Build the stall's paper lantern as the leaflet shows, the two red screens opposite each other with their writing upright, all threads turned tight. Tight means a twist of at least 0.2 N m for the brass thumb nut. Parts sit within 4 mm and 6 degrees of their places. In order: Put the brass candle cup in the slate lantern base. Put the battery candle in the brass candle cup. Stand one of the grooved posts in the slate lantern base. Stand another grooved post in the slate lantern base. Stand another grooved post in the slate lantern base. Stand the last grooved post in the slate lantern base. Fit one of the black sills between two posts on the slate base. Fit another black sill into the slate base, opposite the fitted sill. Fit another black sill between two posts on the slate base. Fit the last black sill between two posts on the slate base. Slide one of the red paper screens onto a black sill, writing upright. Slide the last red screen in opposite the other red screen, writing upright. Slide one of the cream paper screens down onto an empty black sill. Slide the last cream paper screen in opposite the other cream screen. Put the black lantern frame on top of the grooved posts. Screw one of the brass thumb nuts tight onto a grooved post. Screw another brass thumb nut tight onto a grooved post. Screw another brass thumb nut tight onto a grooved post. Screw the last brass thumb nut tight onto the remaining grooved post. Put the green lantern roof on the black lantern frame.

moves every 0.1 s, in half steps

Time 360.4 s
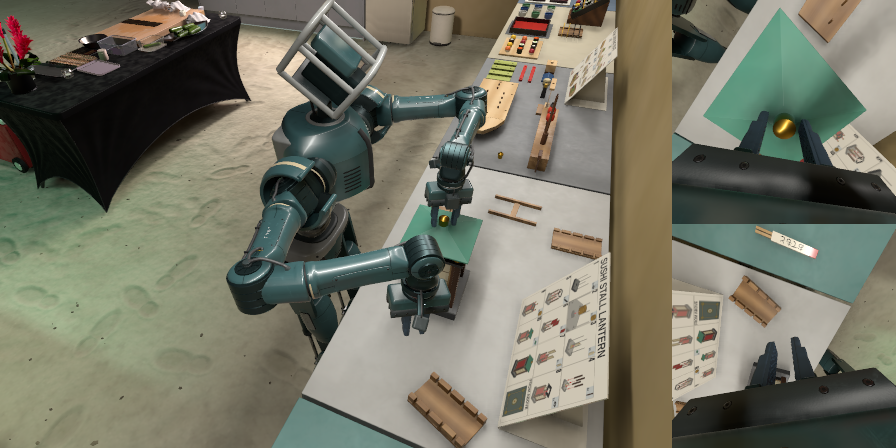C541 R532691385500600501401500489021e458648381 L565700476500600500600500509043e590648546

L500454500500498500500
L502436500500488500500e493460505
L506432501500472500500
L512450502500454500500
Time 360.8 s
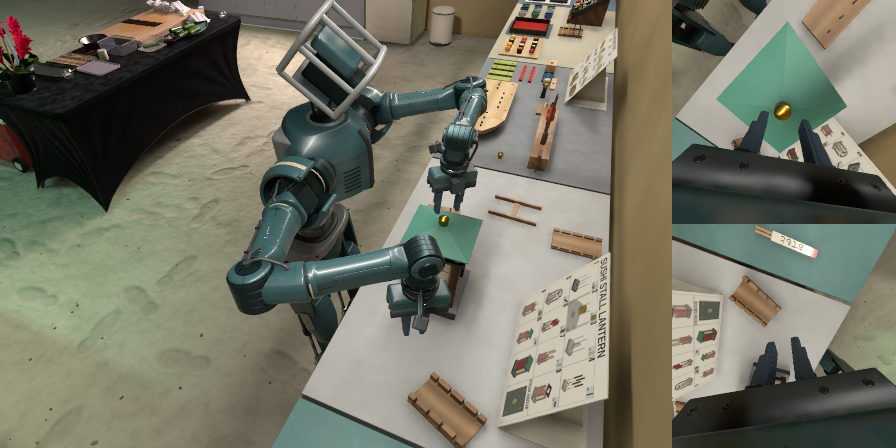C541 R532691385500600501401500489021e458648381 L566687476500600500597500523043e589641547

L514472501500440500500
L518488501500432500500
L518494501500432498537e497484508
L516496501500432498500e497482508
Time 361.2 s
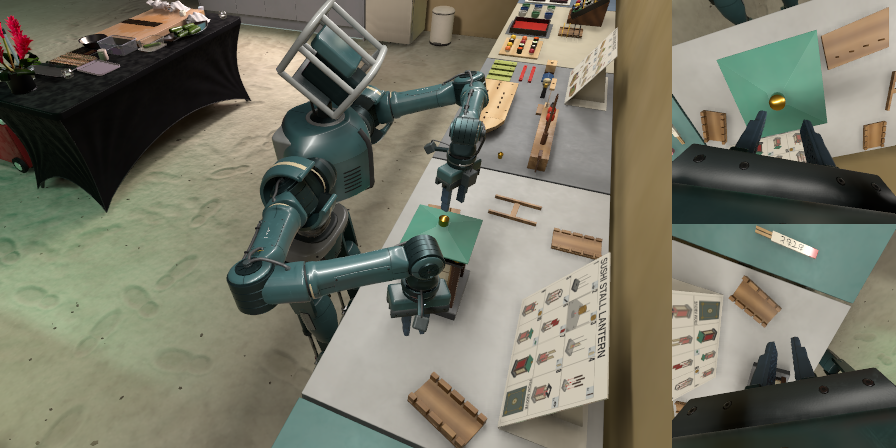C541 R532691385500600501401500489021e458648381 L570684476500600500575500566053e588637548

L516498501500432500500e497486508
L516500501500432500500
L518500503500432498500
L518498501500432498500
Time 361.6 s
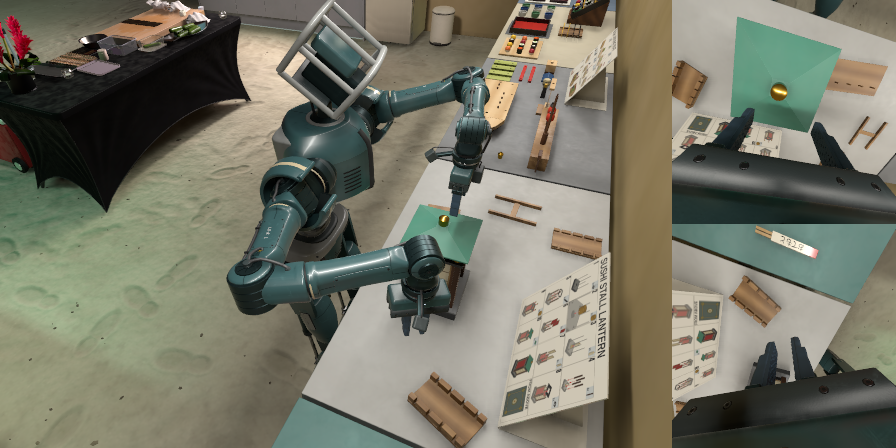C541 R532691385500600501401500489021e458648381 L573684477500600500534500594080e588635550

L518498501500432498500
L516498501500432500500e497484508
L516500501500432500500
L516498501498430498500
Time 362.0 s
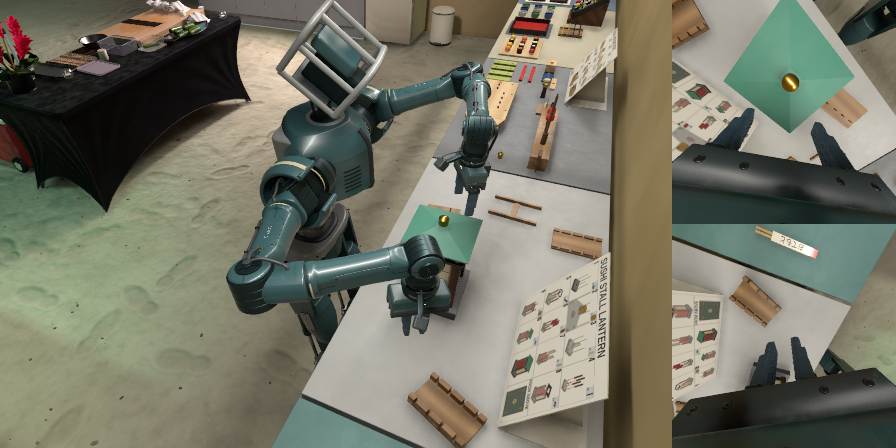C541 R532691385500600501401500489021e458648381 L576684477500600500491500600080e587632551

L516500501500430498500
L516498501500432500500e495488505
L516500501500432500500e495486505
L518498503500432498500e495488505
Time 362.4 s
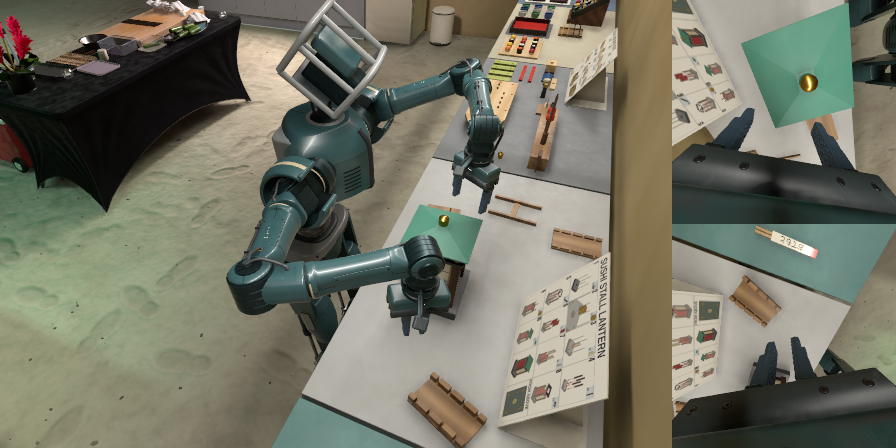C541 R532691385500600501401500489021e458648381 L580684477500600500438500578080e586630552

L518498503500432498500e495488503
L516500501500432500500e495490503
L516500501500432500500e495488503
L516498501500432500500
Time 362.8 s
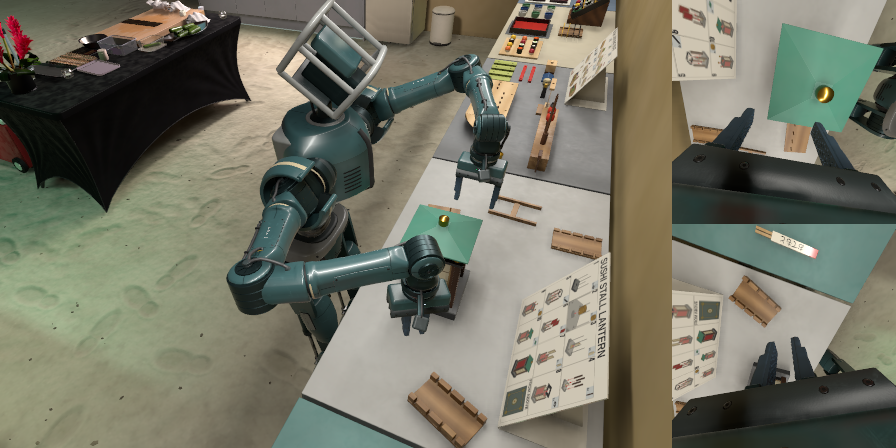C541 R532691385500600501401500489021e458648381 L584684478500600500408500539080e585628553

L516498501500432498500
L516500501500432498500
L518500501500432498500
L518498501500432500500e494486501
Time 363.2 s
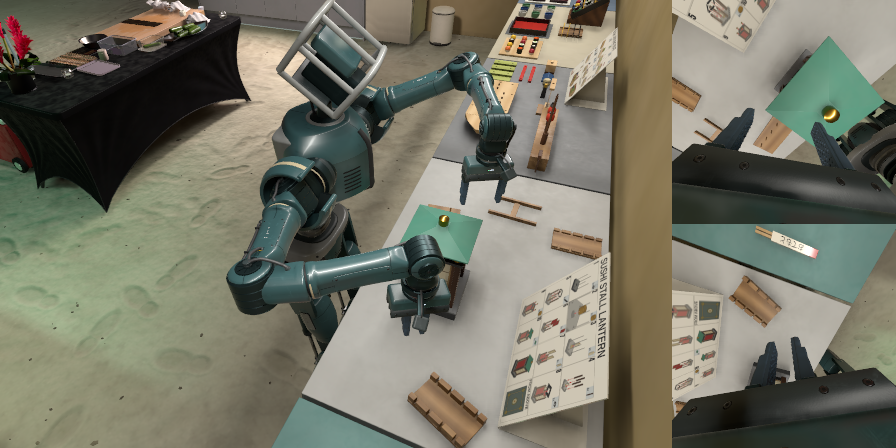C541 R532691385500600501401500489021e458648381 L587684478501600501400501496080e585626553

L516498501498432500500e492484501
L516498503500432498500e494486501
L516498503500432498500e494490499
L516500501500432500500e494490499
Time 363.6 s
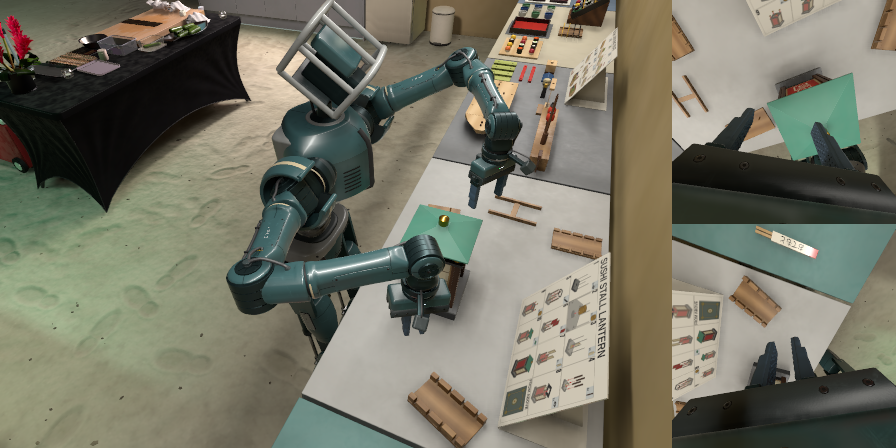C541 R532692385500600501401500489021e458648381 L591683478501600501418501443080e583623553

L516500501500432500500e494490499
L516498501500432500500e494488497
L518500501500432498500
L518500501500432498500
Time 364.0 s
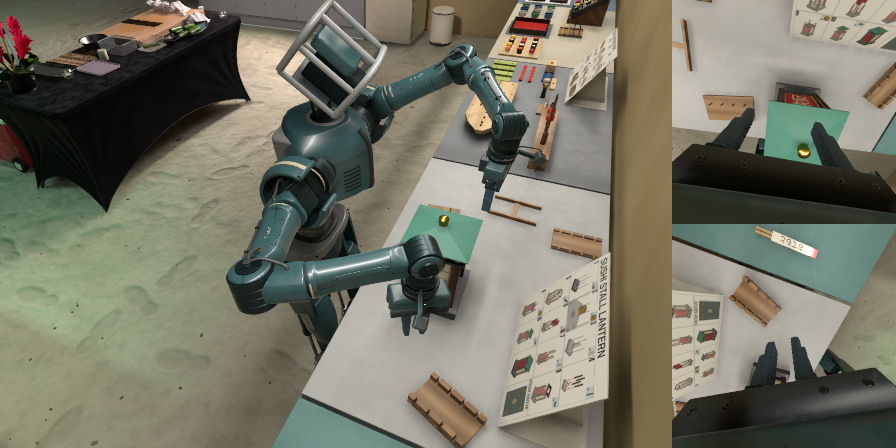C541 R532691385500600501401500489021e458648381 L595683479501600501456501410080e582621552

L516498501500432500500
L516498501500432500500e492488499
L516498501500432498500e491486496
L516498501500432498500e491488496
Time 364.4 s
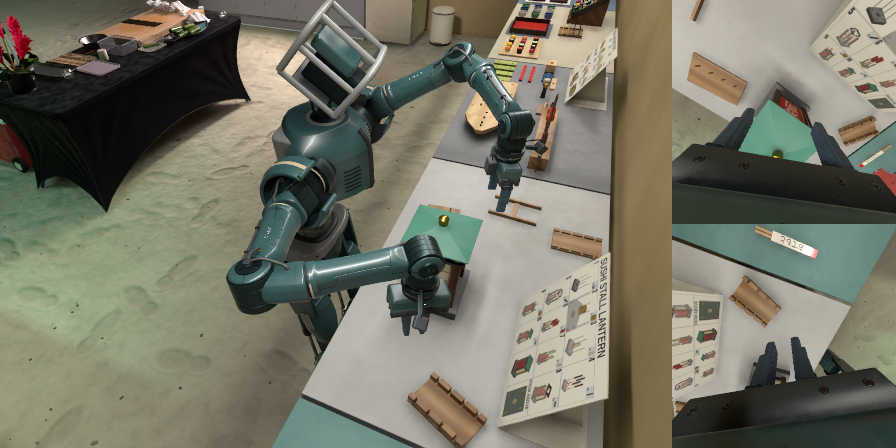C541 R532691385500600501401500489021e458648381 L598683479500600501505501400080e581619551

L516498501500432500500e492490497
L518500501500432500500e494492497
L518500503500432500500e494492497
L516500503500432498500e493492495
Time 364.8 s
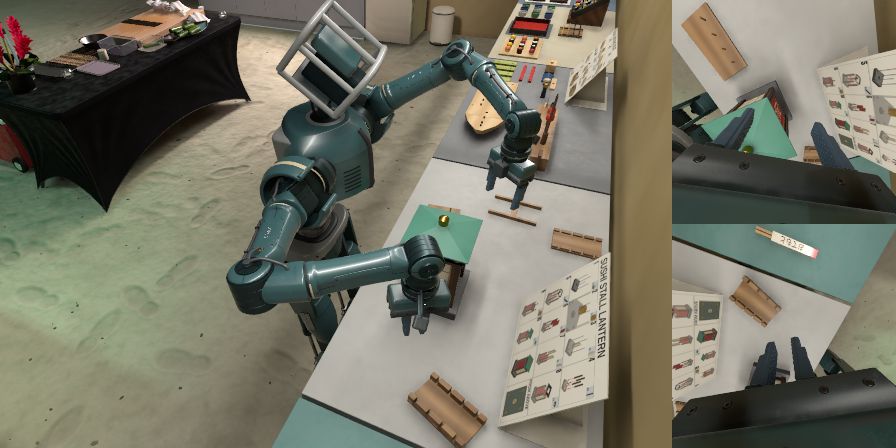C541 R532691385500600501401500489021e458648381 L602683480499600501553501415080e579617550

L516498501500432498500e491490494
L516498499500432498500e495494493
L516498501500432500500e504506499
L518500503500432500500
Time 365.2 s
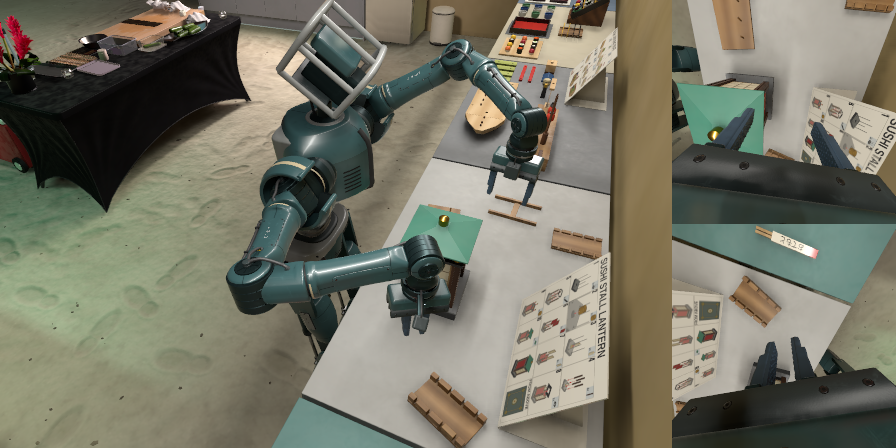C541 R532691385500600501401500489021e458648381 L605682480499600501587501451080e579617549

L518500501500432500500
L516498501500432498500
L514498501500434498500
L512500500500448500500
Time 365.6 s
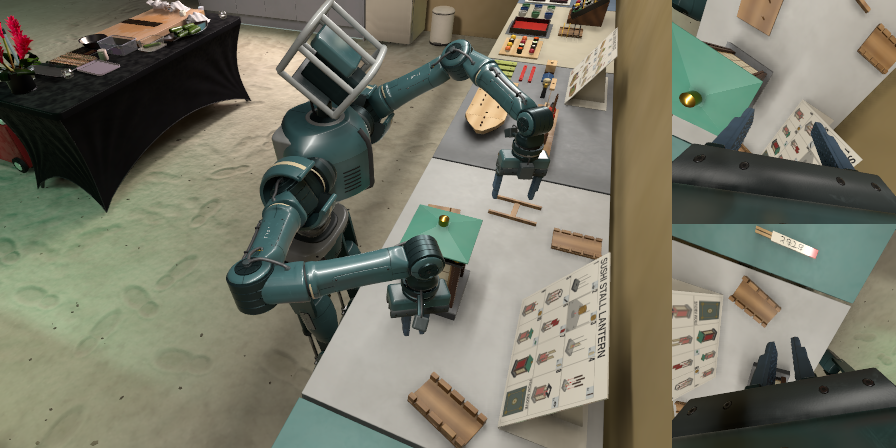C541 R532691385500600501401500489021e458648381 L609682480500600501600500498080e578616548

L510500500500466500500
L504500501500484500500
hold
L500500500
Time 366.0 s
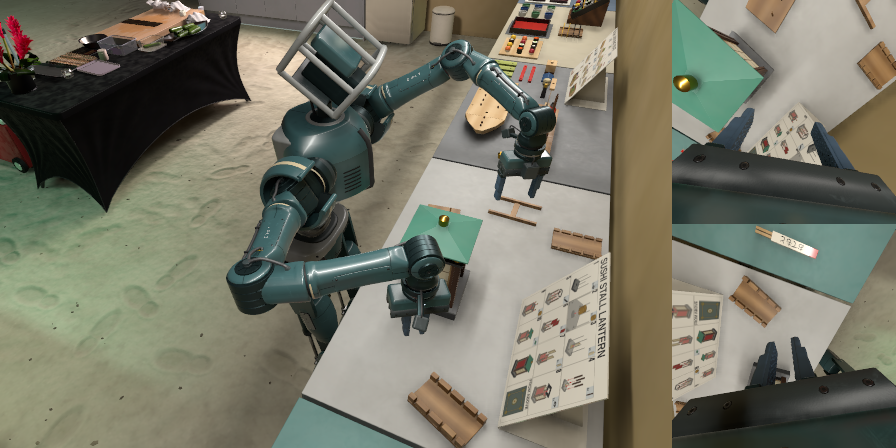C541 R532691385500600501401500489021e458648381 L610682480499600501600501509080e578616547

L500500500500500500500
hold
hold
hold
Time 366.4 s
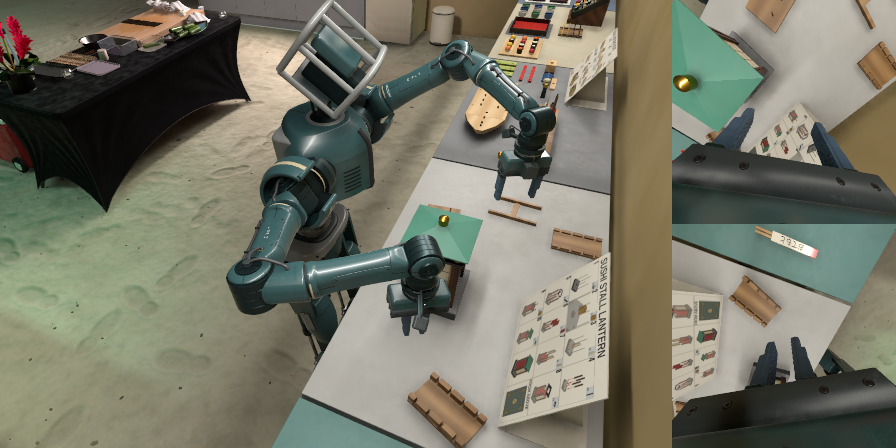C541 R532691385500600501401500489021e458648381 L610682480499600501600501509080e578616547

hold
hold
hold
hold
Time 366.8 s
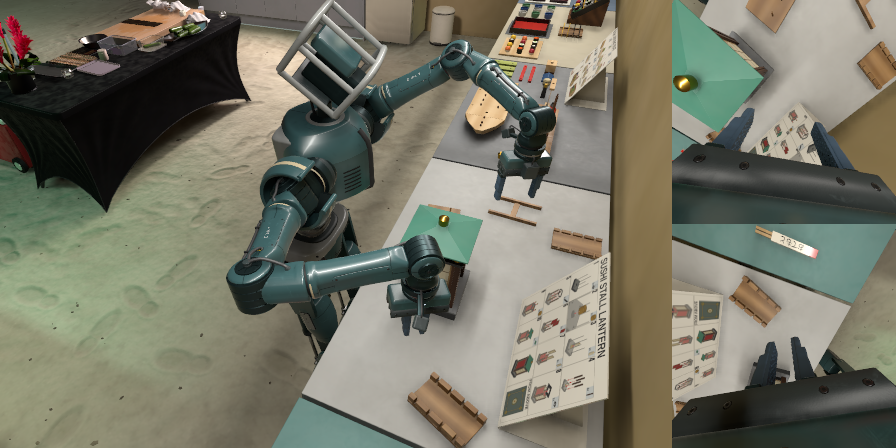C541 R532691385500600501401500489021e458648381 L610682480499600501600501509080e578616547

done
